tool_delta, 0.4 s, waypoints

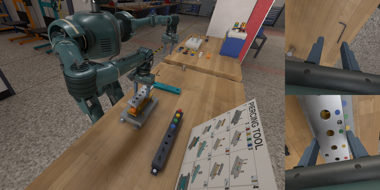R 22 434 581, 0 100 0, -89 0 46, 56. L 204 349 981, 0 100 0, -97 0 23, 35. Base. Camera 549, 4 61 79, 100 -6 0

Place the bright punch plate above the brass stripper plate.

R500501511500500500489 L500500500 B500500500
